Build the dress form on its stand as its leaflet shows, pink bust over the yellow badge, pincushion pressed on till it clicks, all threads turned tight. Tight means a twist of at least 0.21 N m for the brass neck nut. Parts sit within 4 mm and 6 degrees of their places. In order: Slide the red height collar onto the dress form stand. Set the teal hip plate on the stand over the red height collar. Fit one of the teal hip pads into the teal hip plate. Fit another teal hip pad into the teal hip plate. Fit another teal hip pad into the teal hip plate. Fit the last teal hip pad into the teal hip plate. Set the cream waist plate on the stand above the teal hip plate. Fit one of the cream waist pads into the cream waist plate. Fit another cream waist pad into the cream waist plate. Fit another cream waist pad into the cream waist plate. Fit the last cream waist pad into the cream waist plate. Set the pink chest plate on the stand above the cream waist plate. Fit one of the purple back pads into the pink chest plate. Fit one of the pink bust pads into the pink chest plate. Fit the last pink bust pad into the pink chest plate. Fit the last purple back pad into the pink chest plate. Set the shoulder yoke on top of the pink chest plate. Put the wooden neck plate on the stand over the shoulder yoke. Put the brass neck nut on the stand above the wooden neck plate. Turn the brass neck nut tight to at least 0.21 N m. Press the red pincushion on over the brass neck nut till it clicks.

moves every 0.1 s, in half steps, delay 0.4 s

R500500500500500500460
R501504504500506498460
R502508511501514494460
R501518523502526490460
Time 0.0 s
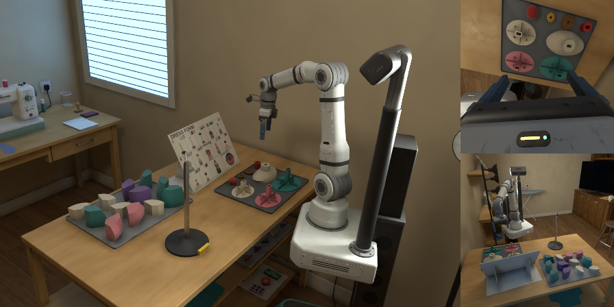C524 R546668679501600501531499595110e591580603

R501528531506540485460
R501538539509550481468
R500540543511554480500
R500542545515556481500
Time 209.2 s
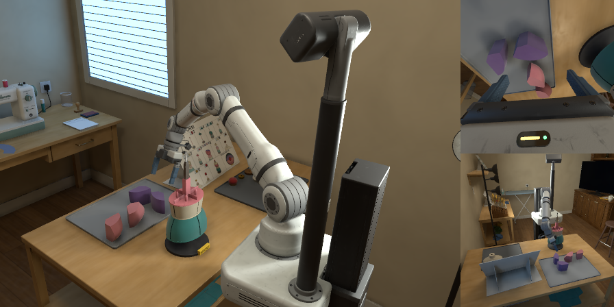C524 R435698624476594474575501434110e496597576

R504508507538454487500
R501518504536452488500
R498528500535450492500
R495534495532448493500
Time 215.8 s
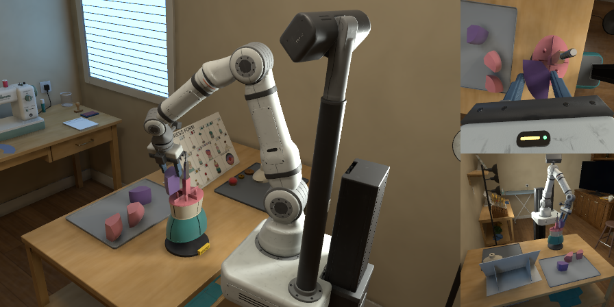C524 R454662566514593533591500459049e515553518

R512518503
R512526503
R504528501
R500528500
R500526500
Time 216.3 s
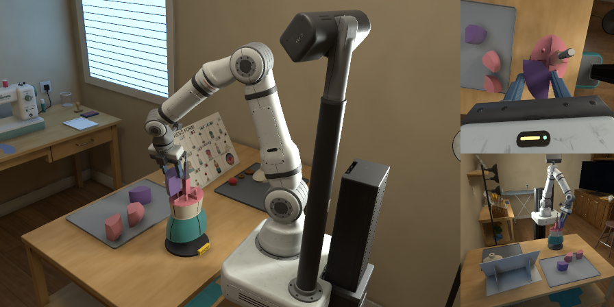C524 R456664567514593533591500459049e515553518

R502516500
R500506500
hold
hold
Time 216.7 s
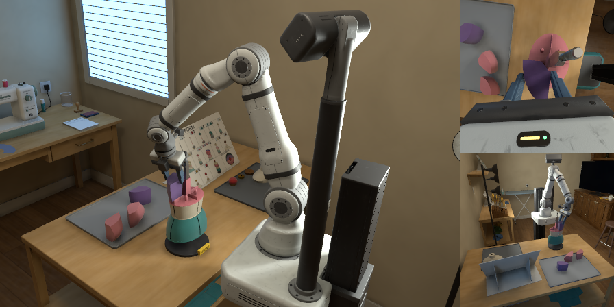C524 R456669567515593533591500459049e512554519

R500500500500500500540
R500500500500500500540
R502498500500500500540
R500498500500500500540
R500500500500500500532
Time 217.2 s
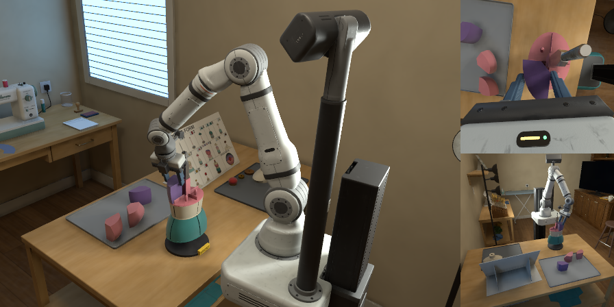C524 R456671567514593533591500460049e511554520

hold
hold
hold
hold
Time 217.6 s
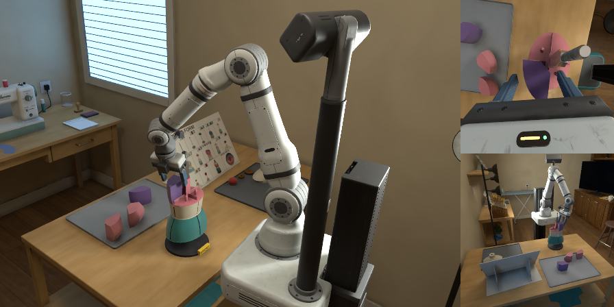C524 R456670567514593533591500460078e511554520

hold
hold
hold
R499488496
R496470491
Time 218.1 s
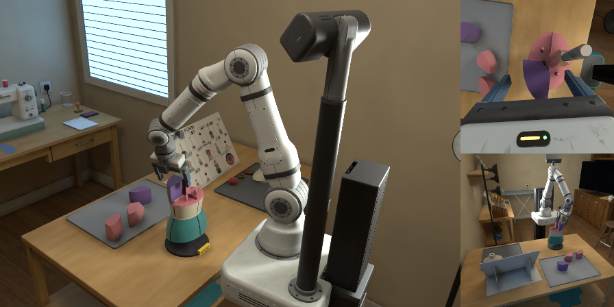C524 R456671567514593533591500460101e511554520

R492452482498496500500
R493444470497488497500
R491448461493476494500
R494464455491462494500
R493480453487450493500
R492488457486444490500
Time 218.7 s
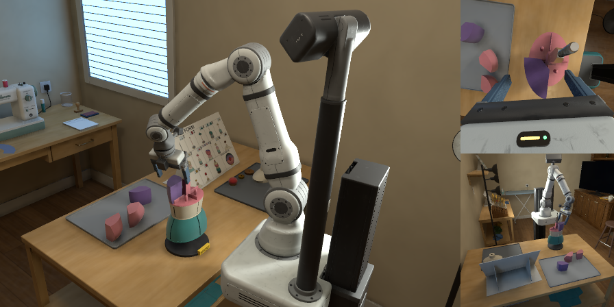C524 R455666565514594532592500460101e514553518

R482494465484442490500
R475500476484442490500
R466508486483442492500
R460514497485440492500
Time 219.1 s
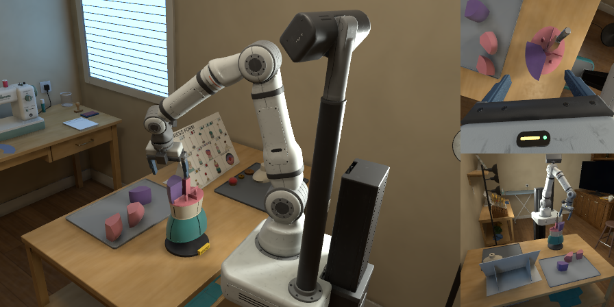C524 R454658556511595530598494484101e521551513

R453522509485440494500
R445530522484440496500
R440540537486440499500
R435548548487440501500
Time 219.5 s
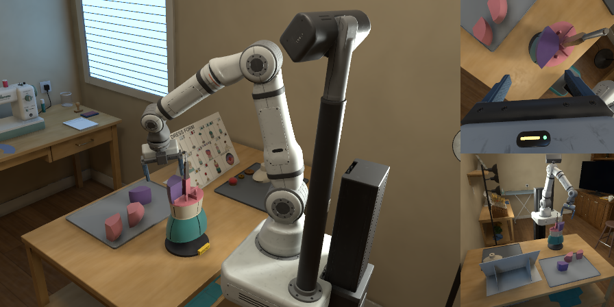C524 R448658551506597522594487530101e518551514

R435556558489440502500
R437562565491438504500
R442566572493438504500
R445568575494438507500
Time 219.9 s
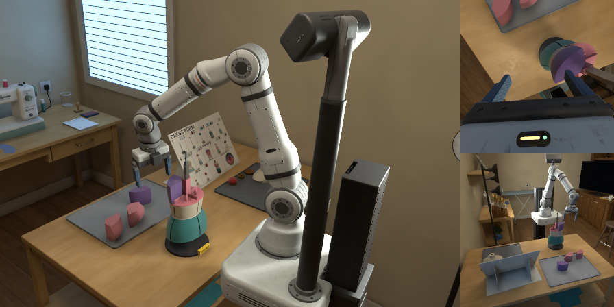C524 R439663555502599515576489564101e510555518

R448572580496440509500
R453578583500440510500
R461580587504438511500
R466584589505438512500
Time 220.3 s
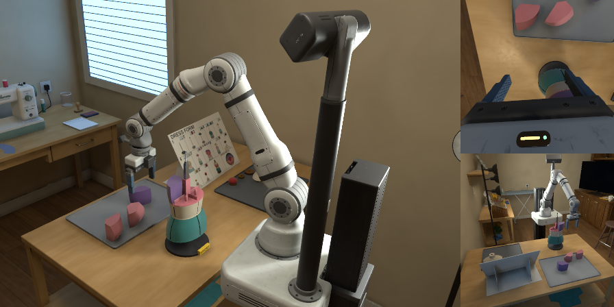C524 R426675567496600507543495590101e496564529

R474586584505444512500
R478588575507452512500
R485576556506464510500
R489560530505480505500
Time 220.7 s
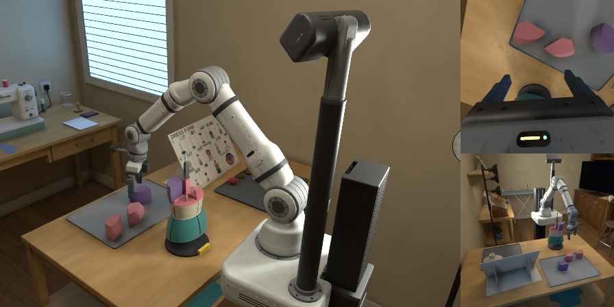C524 R416691584489599502502498600101e485577543

R493536513
R498516501
hold
hold
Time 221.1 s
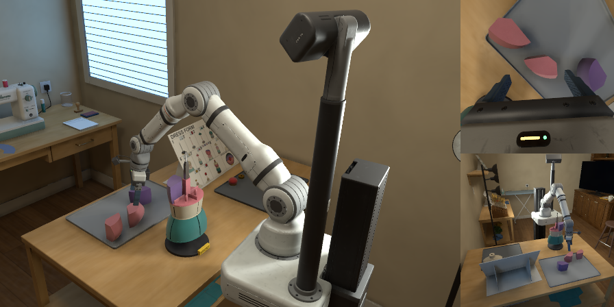C524 R411708599482598500468494595101e479591555

hold
R496516499
R494534501
R492550500
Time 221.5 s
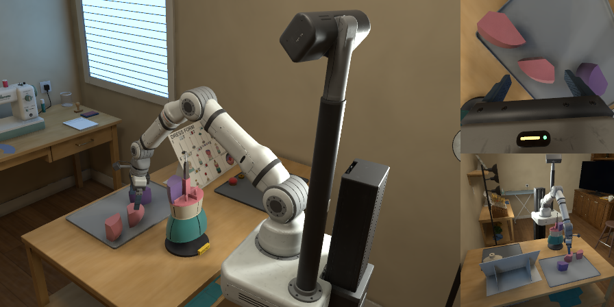C524 R410713601481598501465492593101e477595557

R490550500
R492546498
R492536500
R496522499
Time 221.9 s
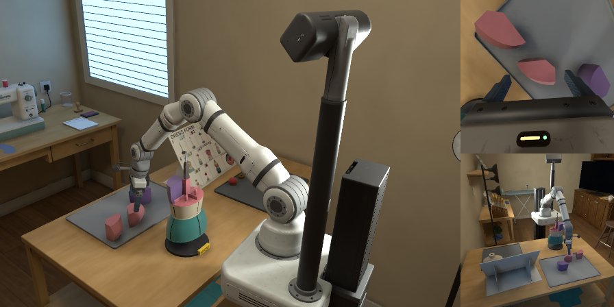C524 R410716601481598501465492594101e476597558

hold
hold
hold
hold
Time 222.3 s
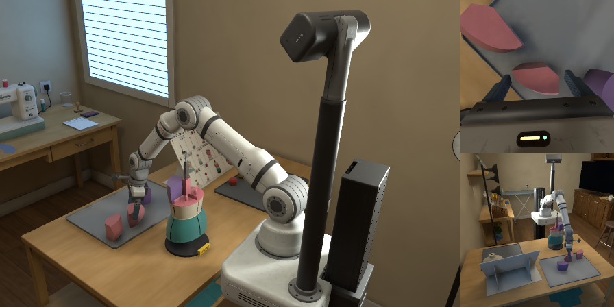C524 R408725601481598501465492594101e473604559

R500500500500500500493
hold
hold
R500500500500500500493
R502498500500500500493
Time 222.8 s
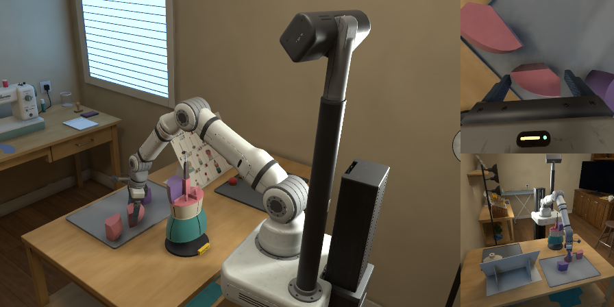C524 R408726601481598501465492594101e472605559

R502498500500500500493
R500498500500500500493
R500500500500500500493
R500500500500498500493
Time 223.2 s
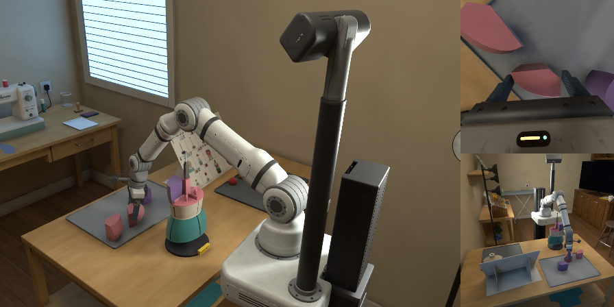C524 R408726601481598501465492594091e472605559

hold
R500500500500500500493
R500500500500500500504
hold
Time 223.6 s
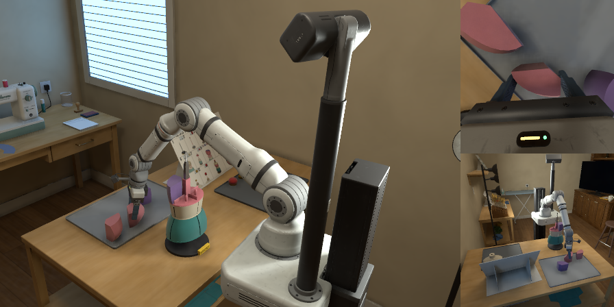C524 R408726601481598501465492594079e473605559

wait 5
R500490500
R500468500
R499438494500504500500
R503408480498512500500
R506388465499520498500
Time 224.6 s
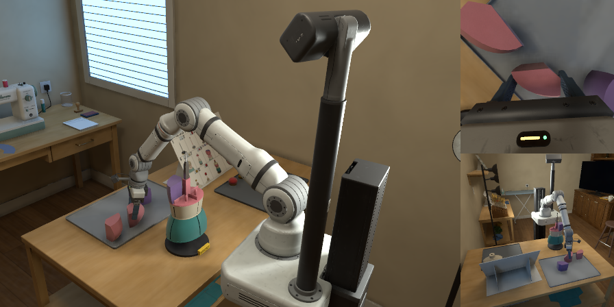C524 R408726601481598501465492593078e473605559

R514378452499526498500
R519376445497530495500
R525376440497532495500
R531380440499532496500
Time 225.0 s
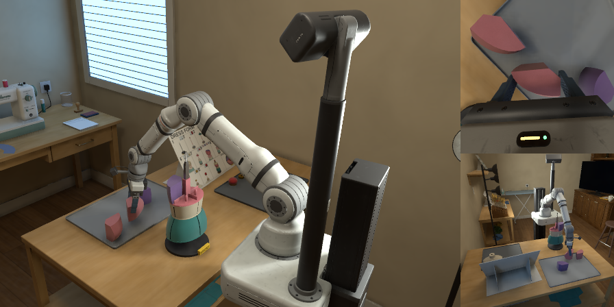C524 R408715599481598501468493594078e475597556

R538382435500534498500
R546386435500536498500
R555390435500536498500
R560394436500536498500
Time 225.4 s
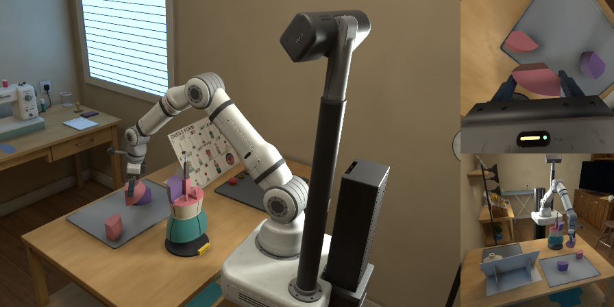C524 R411691589483598504487494599078e484579545

R569398434502538499500
R580408433502540500500
R592422434504540501500
R604446436502538500500
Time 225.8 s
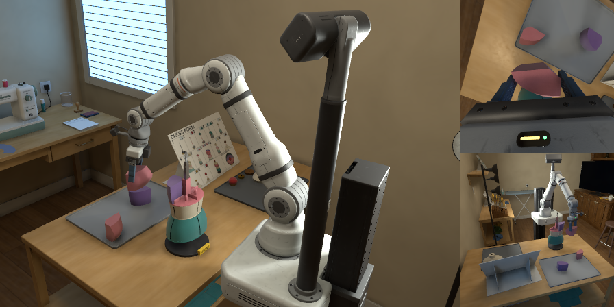C524 R422665574485599509515493599078e503560528

R613478439501536502500
R609514450500528502500
R592546467498516500500
R568568490498506500500
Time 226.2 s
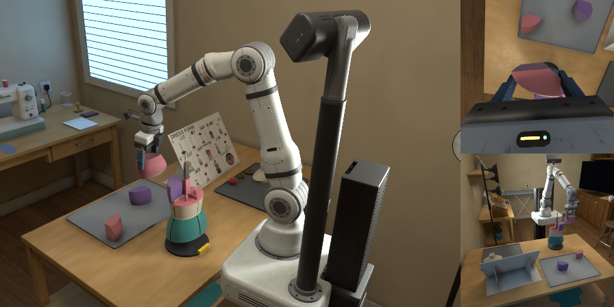C524 R436649563487598514538492592078e519552518

R546578513
R533570524
R523554524
R513532515
